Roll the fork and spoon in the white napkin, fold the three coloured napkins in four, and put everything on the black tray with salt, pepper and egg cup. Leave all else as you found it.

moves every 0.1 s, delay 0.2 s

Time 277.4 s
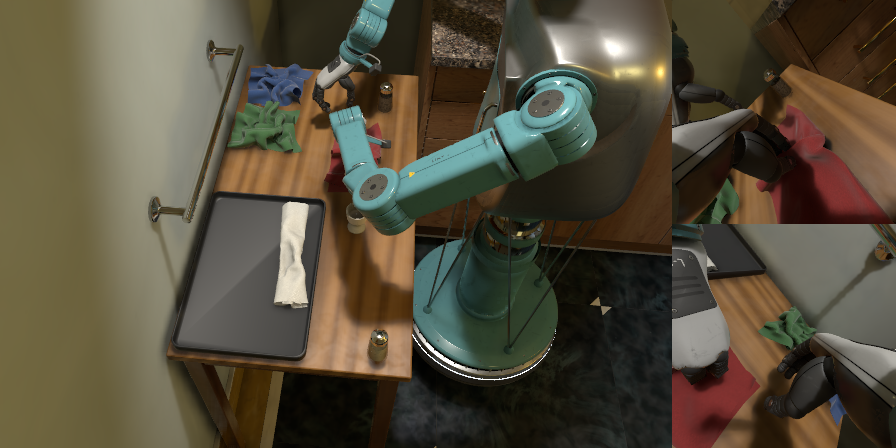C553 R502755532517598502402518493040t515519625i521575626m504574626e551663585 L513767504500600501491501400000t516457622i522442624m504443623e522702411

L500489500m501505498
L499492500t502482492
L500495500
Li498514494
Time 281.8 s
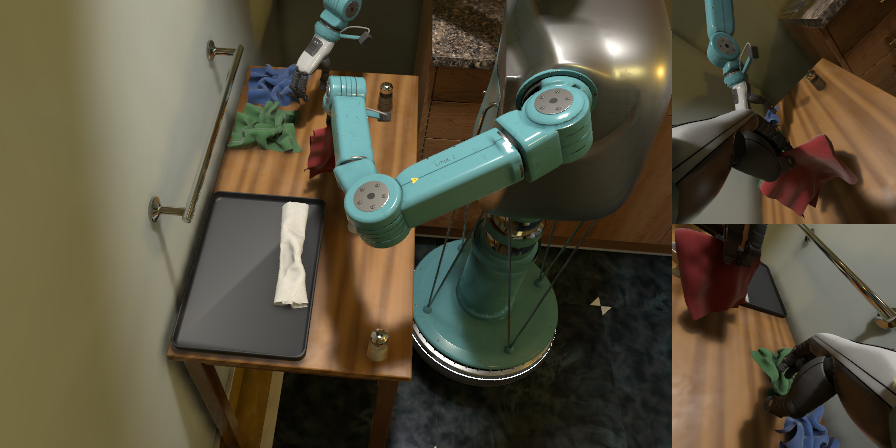C553 R486747536500600500422500437040t515519625i521575626m504574626e555663589 L500733487486599499508500400000t516456622i522443624m504444624e517684393

hold
hold
hold
hold
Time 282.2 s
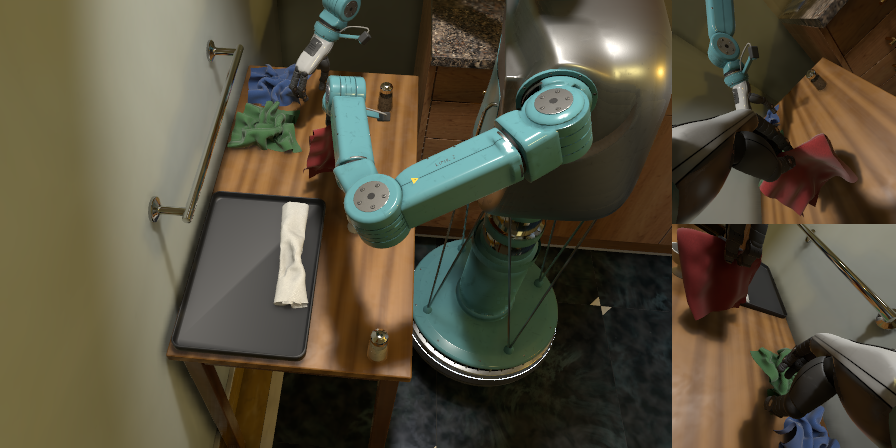C553 R486747536500600500423500436040t515519625i521575626m504574626e555664589 L500733487486599499508500400000t516456622i522443624m504444624e517684393

hold
B502500493
B507500477
B513500460
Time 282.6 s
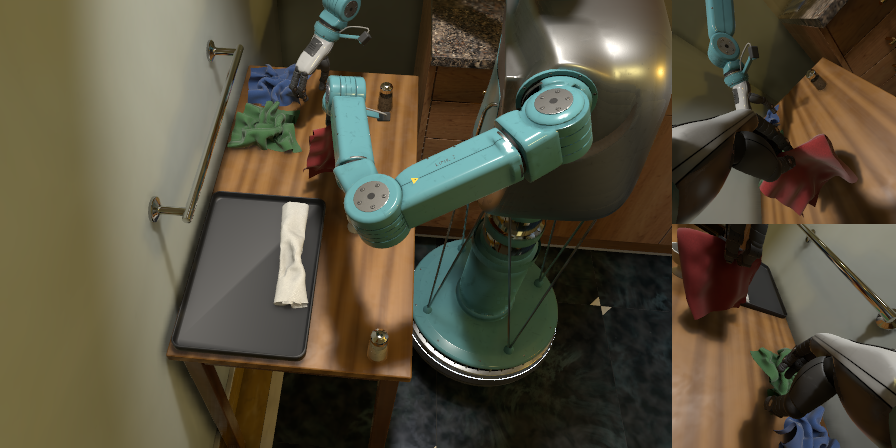C553 R486747536500600500423500437040t515519625i521575626m504574626e555664589 L500733487486599499508500400000t516456622i522443624m504444624e517684393

B516499450
B515499452
B512500463
B506500481
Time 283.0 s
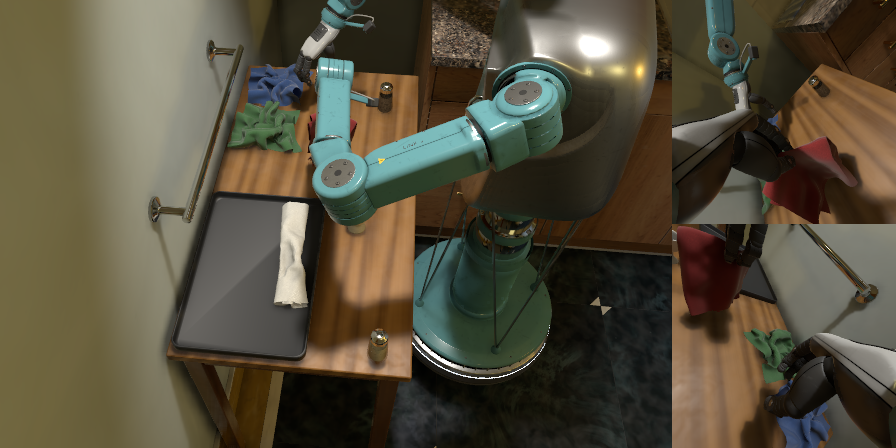C553 R489747553500600500416500446040t515519625i521575626m504574626e563664595 L497733502486599500495500400000t516456622i522443624m504444624e505684404

L500500499501500500500i498515494
hold
hold
hold
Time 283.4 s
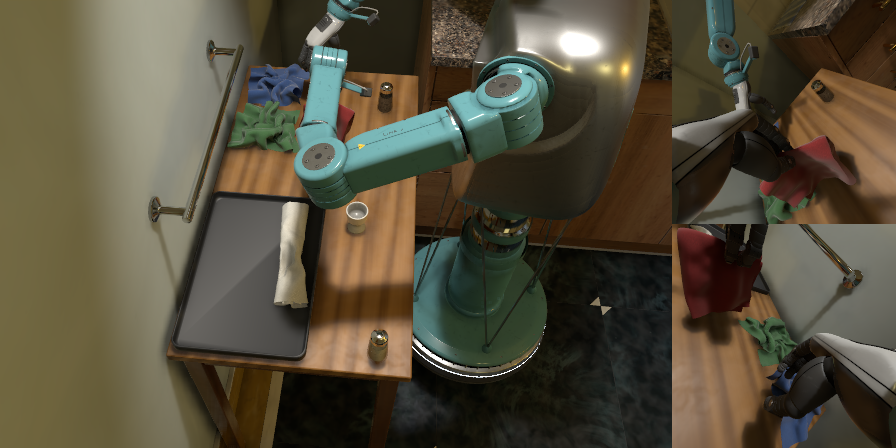C553 R492747559500600500413500451040t515519625i521575626m504574626e569664599 L497733509486599501490500400000t516456622i521443625m504444624e497684413

hold
hold
hold
hold
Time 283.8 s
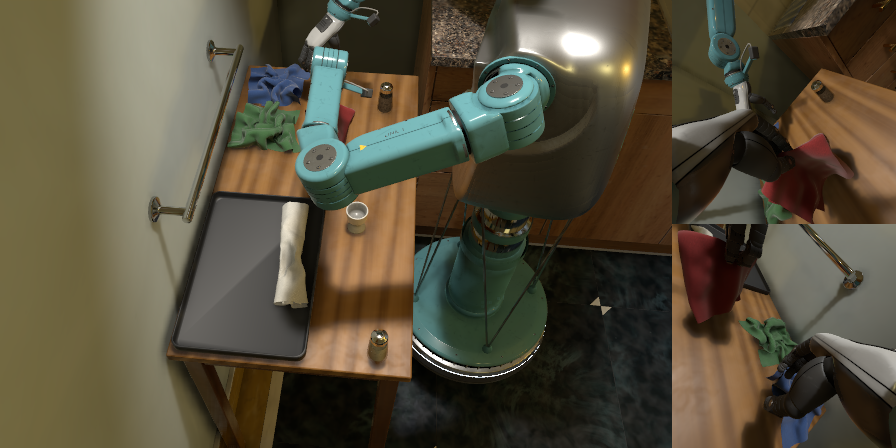C553 R492747559500600500413500451040t515519625i521575626m504574626e568664599 L497733509486599502490500400000t515456622i521443625m504444624e497684412

hold
hold
hold
hold
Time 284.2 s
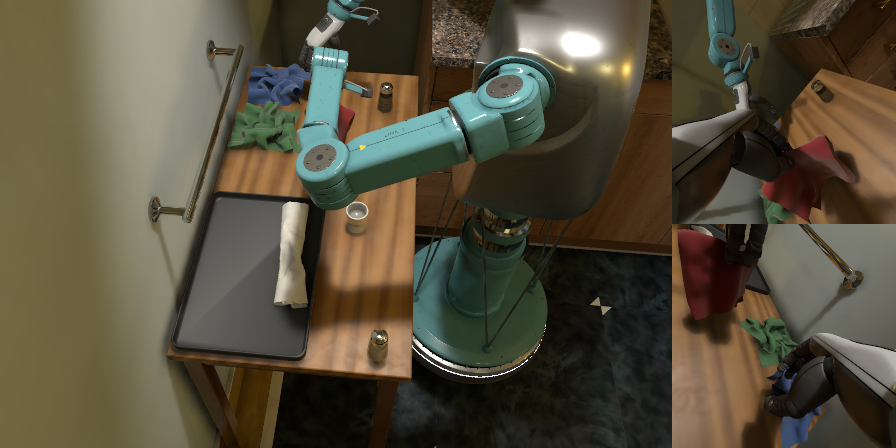C553 R492747559500600500413500451040t515519625i521575626m504574626e568664599 L497733509486599502490500400000t515456622i521443625m504444624e497684412

hold
hold
hold
hold
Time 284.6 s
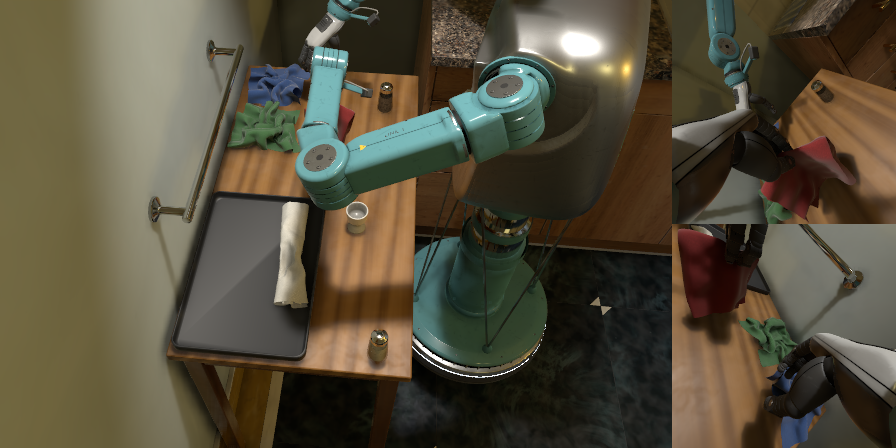C553 R492747559500600500413500451040t515519625i521575626m504574626e568664599 L497733509486599502490500400000t515456622i521443625m504444624e497684412

hold
hold
hold
hold
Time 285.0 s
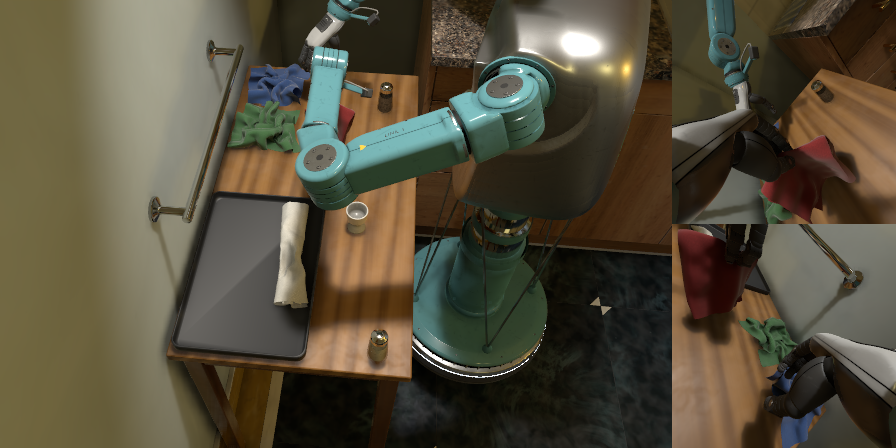C553 R492747559500600500413500451040t515519625i521575626m504574626e568664599 L497733509486599502490500400000t515456622i521443625m504444624e497684412

hold
hold
hold
hold
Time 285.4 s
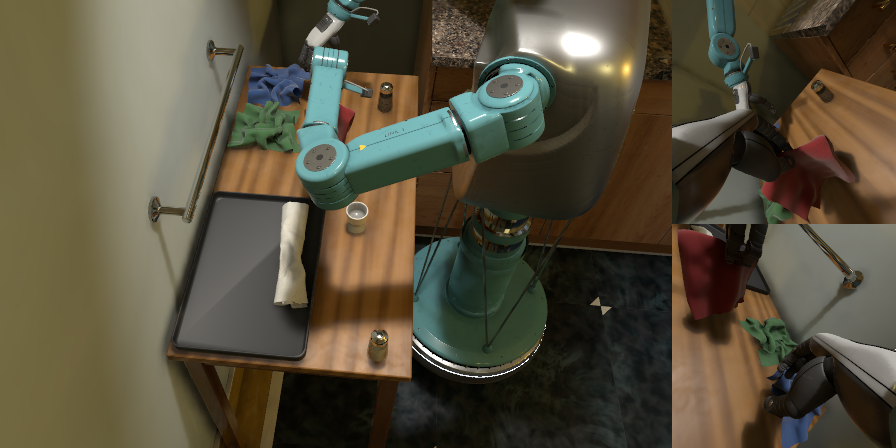C553 R492747559500600500413500451040t515519625i521575626m504574626e568664599 L497733509486599502490500400000t515456622i521443625m504444624e497684412

hold
hold
hold
hold
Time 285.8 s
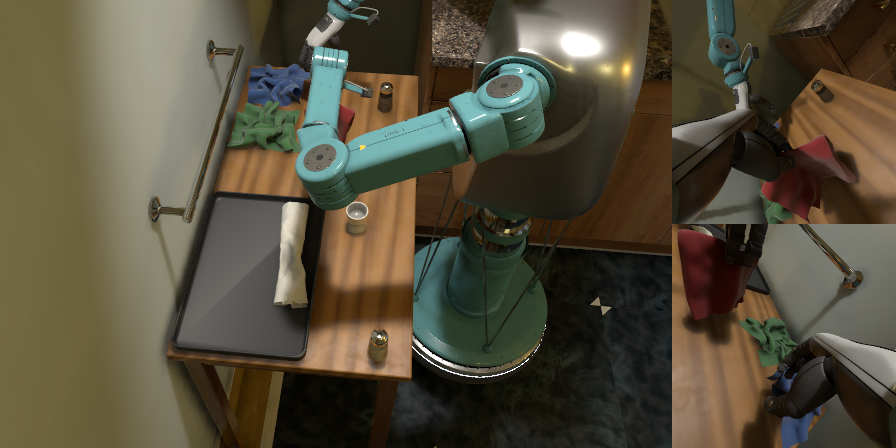C553 R492747559500600500413500451040t515519625i521575626m504574626e568664599 L497733509486599502490500400000t515456622i521443625m504444624e497684412

hold
hold
hold
hold
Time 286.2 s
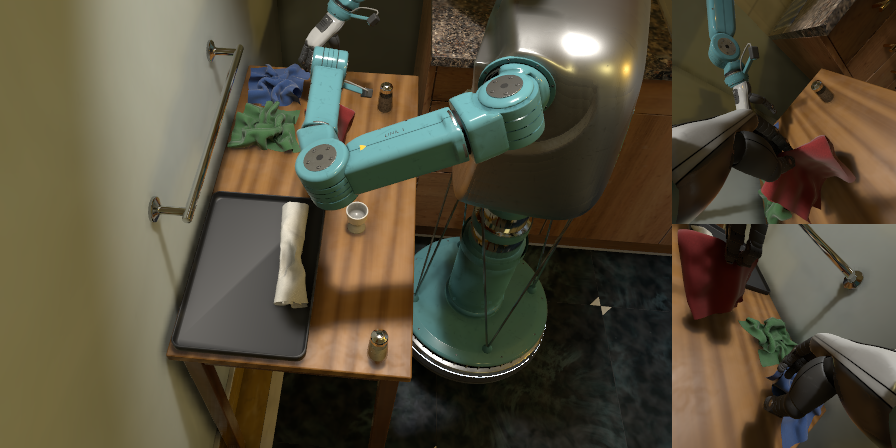C553 R492747559500600500413500451040t515519625i521575626m504574626e568664599 L497733509486599502490500400000t515456622i521443625m504444624e497684412

hold
hold
hold
hold
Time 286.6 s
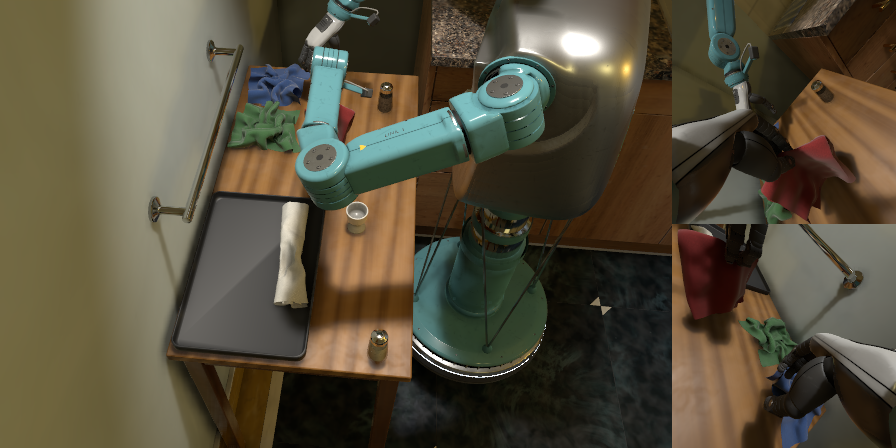C553 R492747559500600500413500451040t515519625i521575626m504574626e568664599 L497733509486599502490500400000t515456622i521443625m504444624e497684412

hold
L497500498
L492500494501500501500
L485500489501500502500
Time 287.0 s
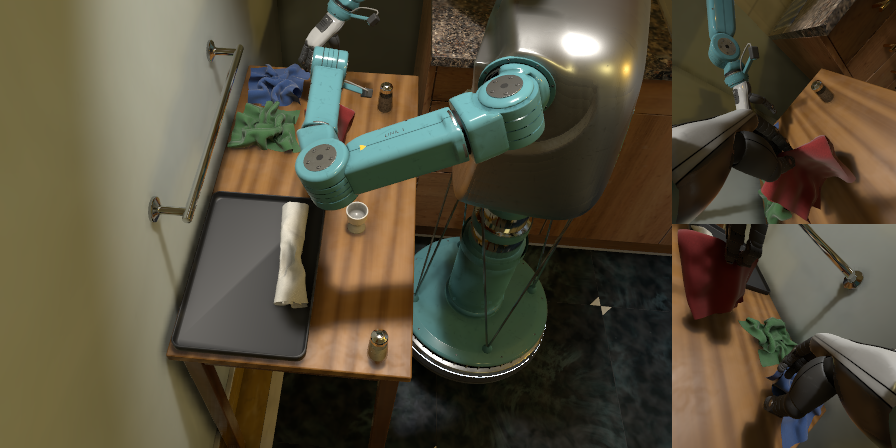C553 R492747559500600500413500451040t515519625i521575626m504574626e568664599 L497733509486599502490500400000t515456622i521443625m504444624e497684412

L480500484501500503500
L474500481502500503500
L471500478502500503500
L469500477502500504500
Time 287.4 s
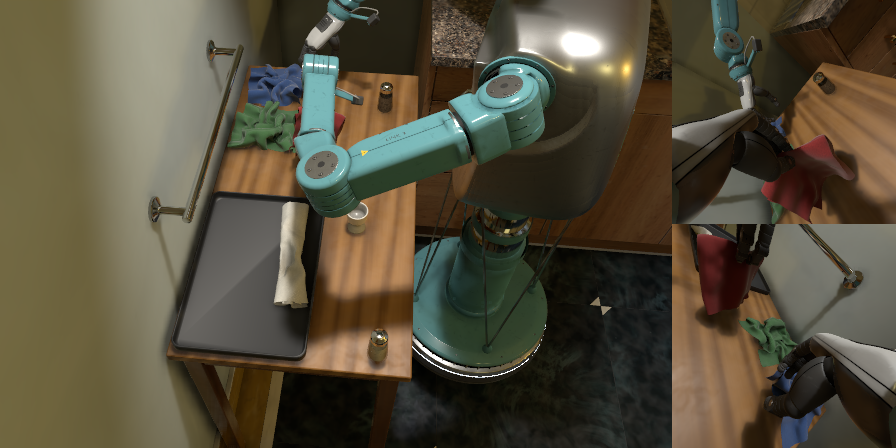C553 R492747559500600500413500451040t515519625i521575626m504574626e568664599 L490733503483599503490502400000t515456622i521443625m504444624e498683408

L469500477502500504500
L469501477502499504500
L469501476502499504500
L471501475502500504500
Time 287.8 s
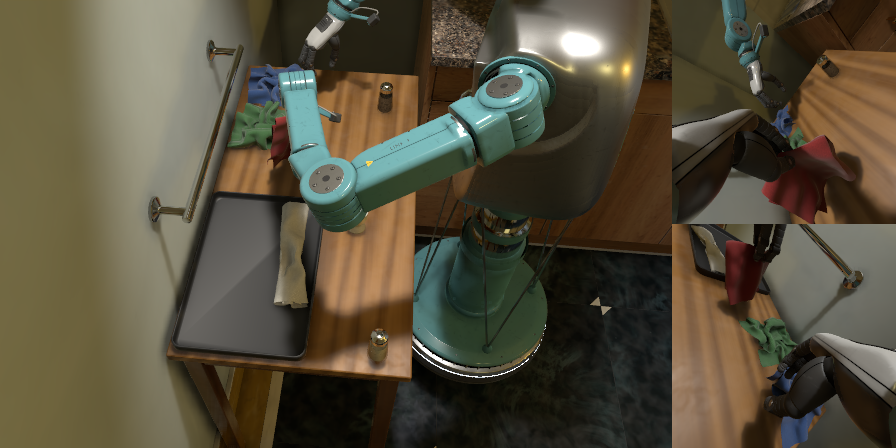C553 R492747559500600500413500451040t515519625i521575626m504574626e568664599 L477733494478597506490504401000t515456622i521443625m504444624e500682399

L473501475502500504500
L477502473503500503500
L479503472503499503500e508496482
L482504470502499503500
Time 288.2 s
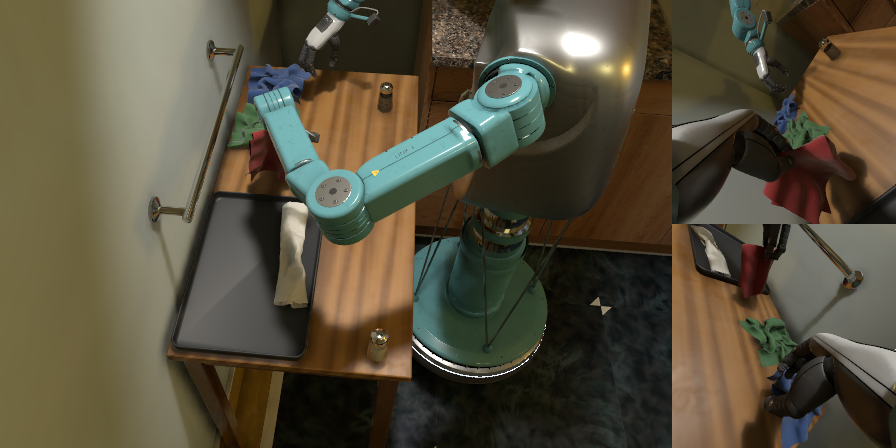C553 R492747559500600500413500451040t515519625i521575626m504574626e568664599 L465733484473596510490507401000t515456622i521443625m504444624e502681392

L483504470502500502500
L484504470503500502500
L484504471503500502500
L486505471502500502500
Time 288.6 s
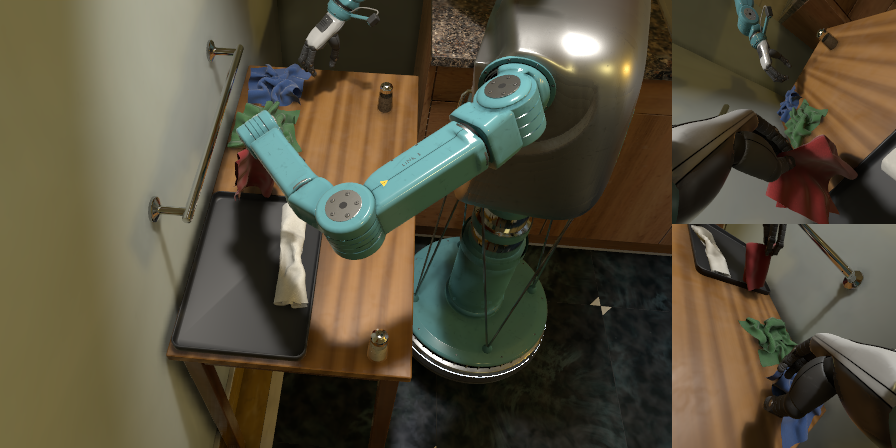C553 R492747559500600500413500451040t515519625i521575626m504574626e568664599 L457735472470594513491511401000t515456622i521443625m504444624e506680385

L489506472
L492506474501500501500
L494507475
L496507476
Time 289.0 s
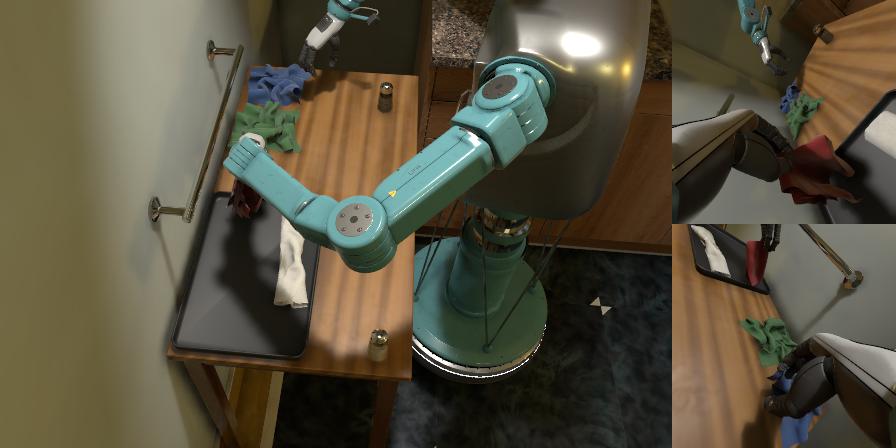C553 R492747559500600500413500451040t515519625i521575626m504574626e568664599 L451737460468593516490513401000t515456622i521443625m504444624e510681379

L497507476
L497507476
L498508476
L498508476
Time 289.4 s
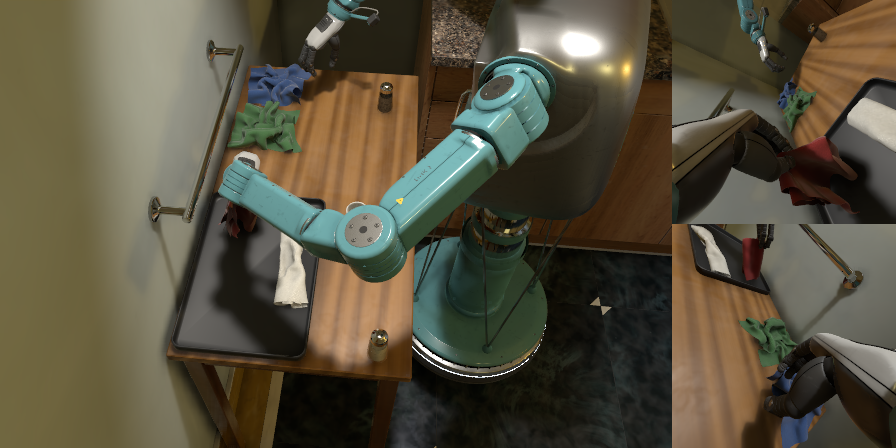C553 R492747559500600500413500451040t515519625i521575626m504574626e568664599 L450740450467593517490514401000t515456622i521443625m504444624e513681375

L497508476
L497507477e505497494
L498507478
L498507478
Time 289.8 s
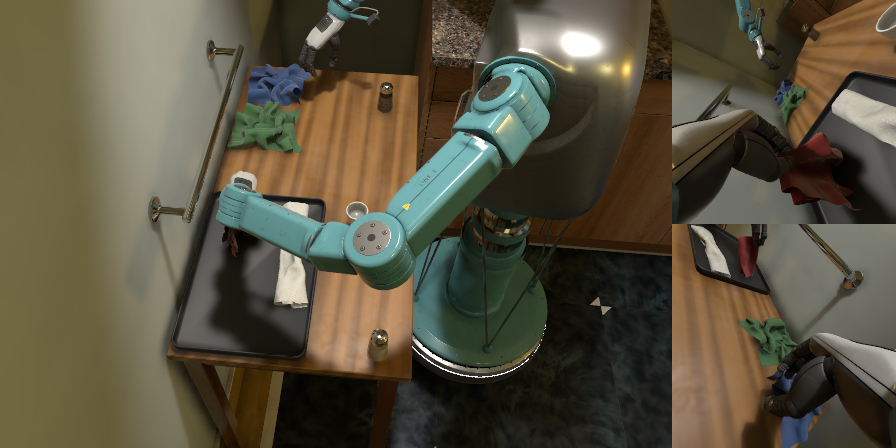C553 R492747559500600500413500451040t515519625i521575626m504574626e568664599 L448743440467593517490514401000t515456622i521443625m504444624e516682372

L498507478
L498507478
L498506478
L498506478
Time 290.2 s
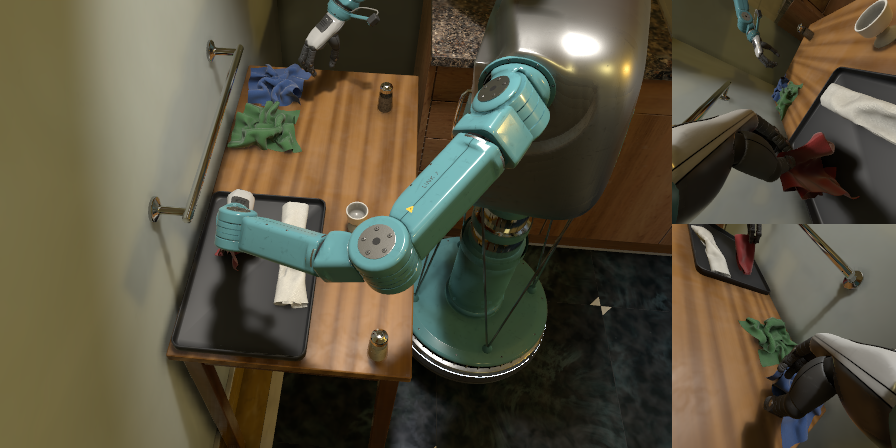C553 R492747559500600500413500451040t515519625i521575626m504574626e568664599 L448746431467593517490514401000t515456622i521443625m504444624e518682370

L498506479
L498507481
L498506483
L499504488
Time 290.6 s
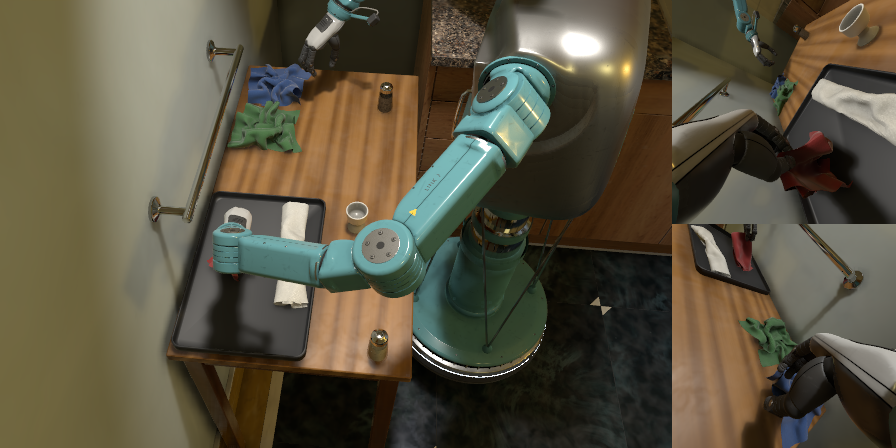C553 R492747559500600500413500451040t515519625i521575626m504574626e568664599 L447749422467593517490514401000t515456622i521443625m504444624e520682369

L499502492
hold
hold
hold
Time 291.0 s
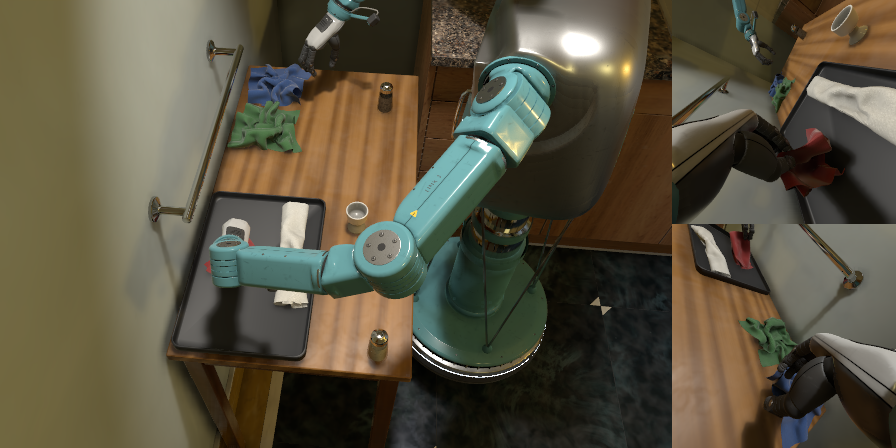C553 R492747559500600500413500451040t515519625i521575626m504574626e568664599 L446750417467593517490514401000t515456622i521443625m504444624e520683369

hold
hold
L501497499500498499500
L503494498499496499500
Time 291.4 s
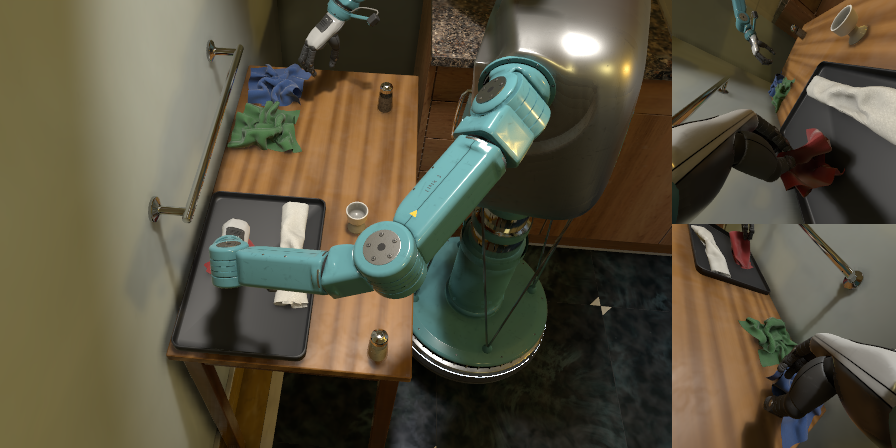C553 R492747559500600500413500451040t515519625i521575626m504574626e568664599 L446750417467593516490514401000t515456622i521443625m504444624e520683369

L505489497498493497500
L507484496498490496500
L508479495498487495500
L510477494498485494500
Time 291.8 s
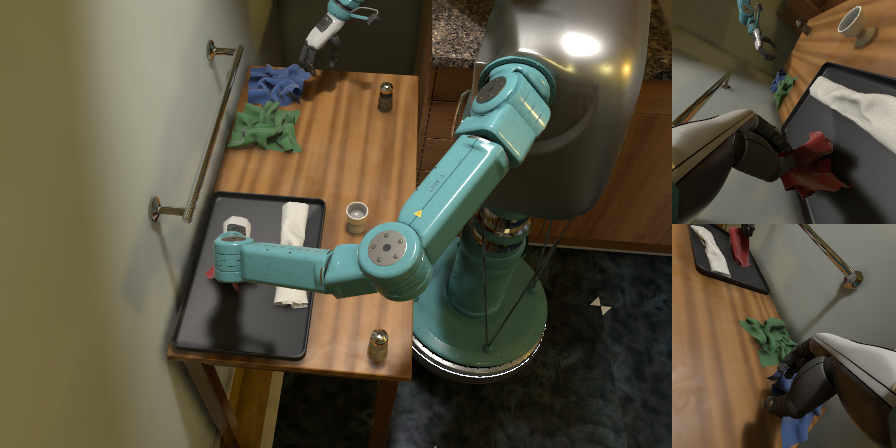C553 R492747559500600500413500451040t515519625i521575626m504574626e568664599 L448747416469594512498512401000t515456622i521443625m504444624e522680367

L510480493498485494500
L510484492499485494500
L509489491499484494500
L509494491500483494500
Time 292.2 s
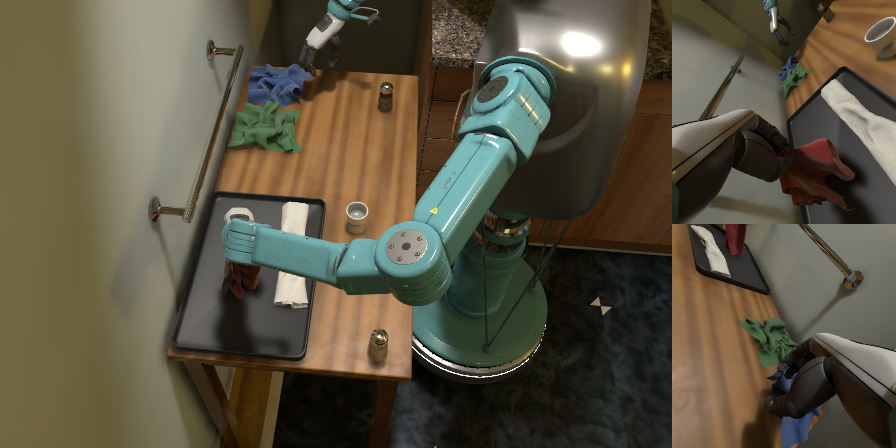C553 R492747559500600500413500451040t515519625i521575626m504574626e568664599 L452738413475597503520508402000t515456622i521443625m504444624e527672361

L509497490501484495500
L509498490501484496500
L508499489500484495500
L508500489500483495500
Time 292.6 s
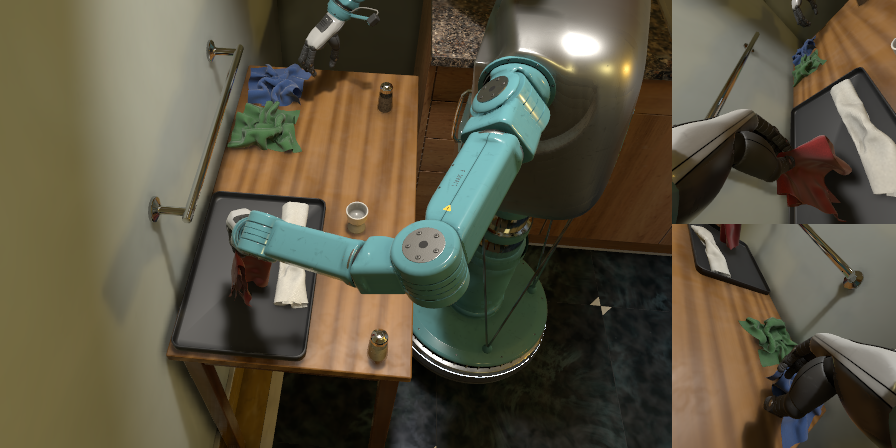C553 R492747559500600500413500451040t515519625i521575626m504574626e568664599 L456736409482598498543506410000t515456622i521443625m504444624e532666357

L508500489501483496500
L509499490501484496500
L508499490501484496500
L508500489501483496500
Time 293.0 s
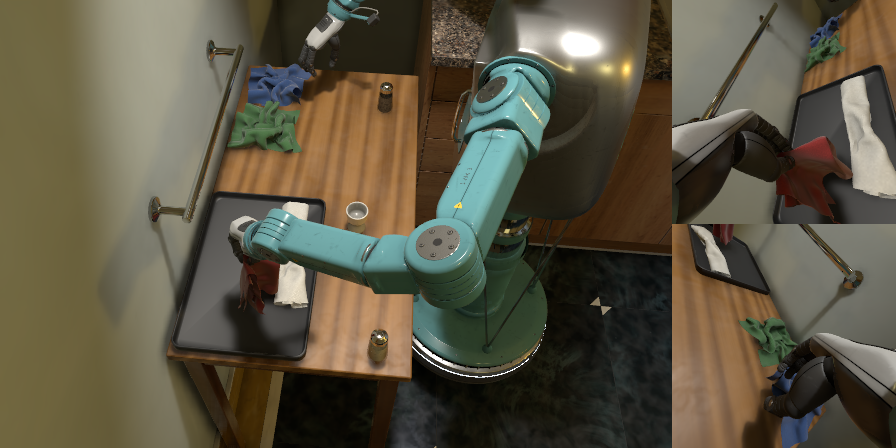C553 R492747559500600500413500451040t515519625i521575626m504574626e568664599 L460736404489599496563503423000t515456622i521443625m504444624e536662354

L508500489501483497500
L508500489502483498500
L508501490502483498500
L507502490502483499500
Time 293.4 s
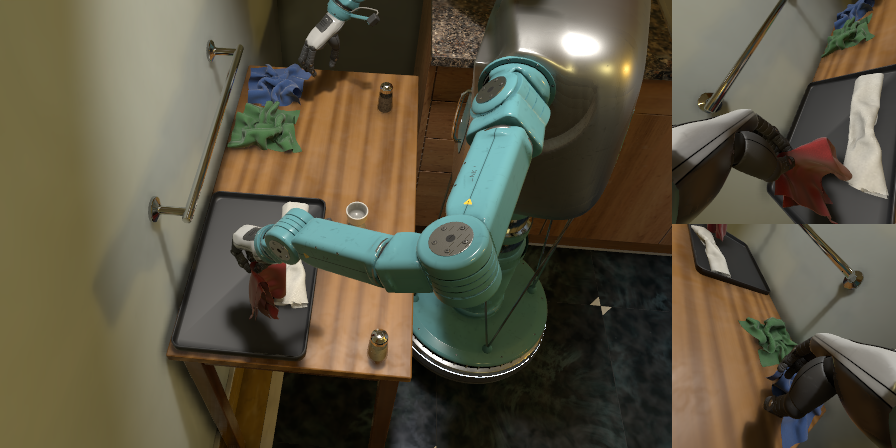C553 R492747559500600500413500451040t515519625i521575626m504574626e568664599 L463736399495600495580501440000t515456622i521443625m504444624e539658353

L507501490502483499500e510496496
L507501490502483499500
L507501490502483499500
L508502489502483499500
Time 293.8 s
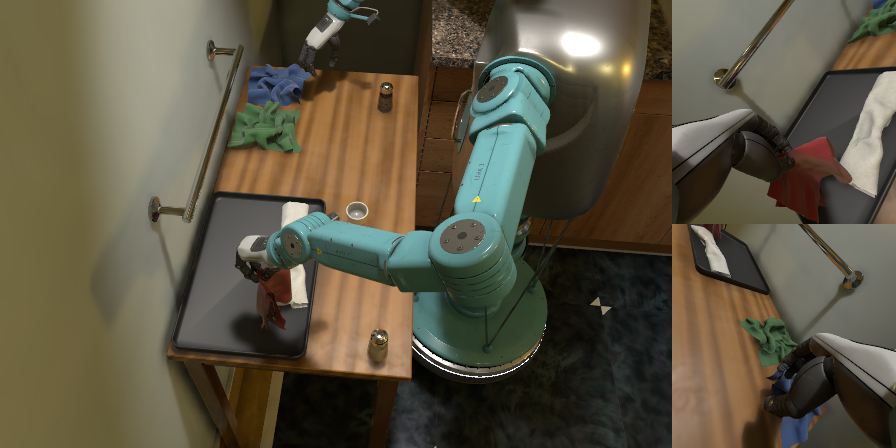C553 R492747559500600500413500451040t515519625i521575626m504574626e568664599 L466736395498600497592501461000t515456622i521443625m504444624e543655352

L507501491502485499500
L506501492501487499500
L504501494500490499500
L502501497500494500500
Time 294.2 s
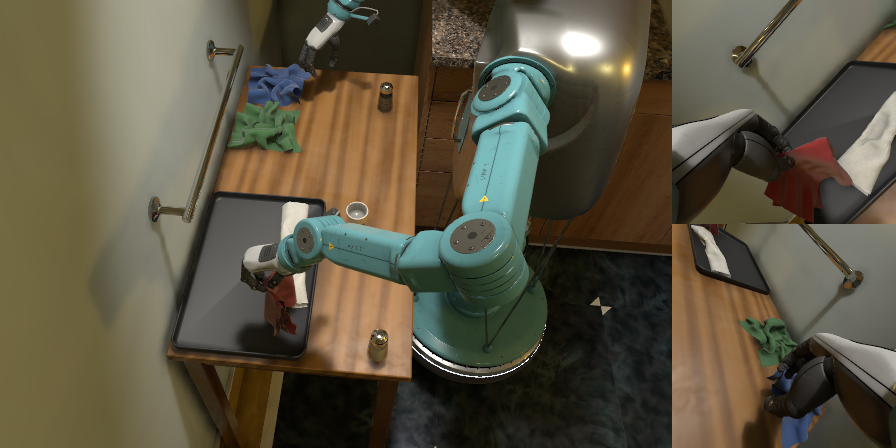C553 R492747559500600500413500451040t515519625i521575626m504574626e568664599 L470737391499600499599500483000t515456622i521443625m504444624e546654351

hold
L500500499500499500500
hold
hold
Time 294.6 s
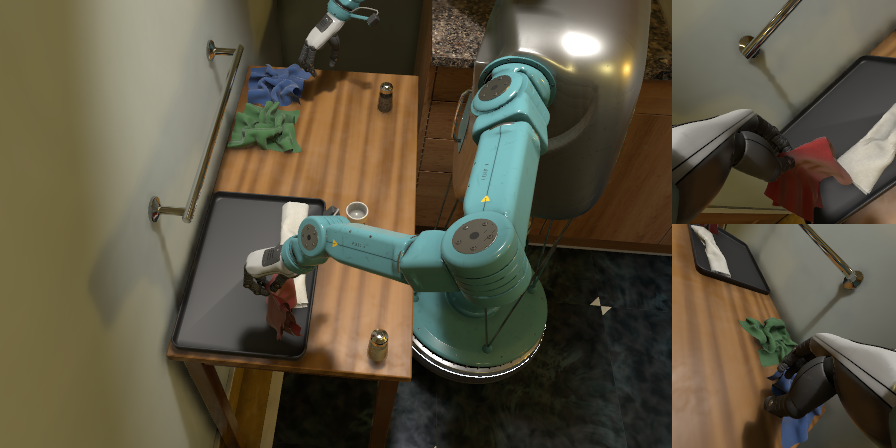C553 R492747559500600500413500451040t515519625i521575626m504574626e568664599 L470737390500600499600500491000t515456622i521443625m504444624e547653350

hold
hold
hold
hold
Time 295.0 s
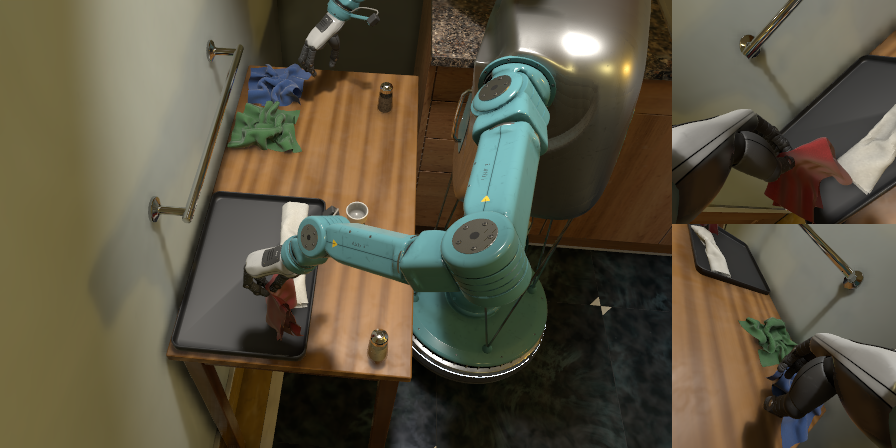C553 R492747559500600500413500451040t515519625i521575626m504574626e568664599 L470737390500600499600500491000t515456622i521443625m504444624e547653350

hold
hold
hold
hold
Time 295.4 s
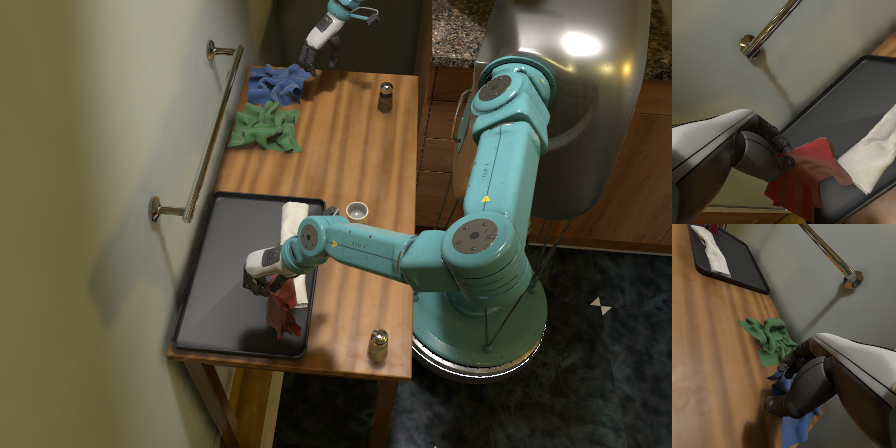C553 R492747559500600500413500451040t515519625i521575626m504574626e568664599 L470737390500600499600500491000t515456622i521443625m504444624e547653350

hold
hold
hold
hold
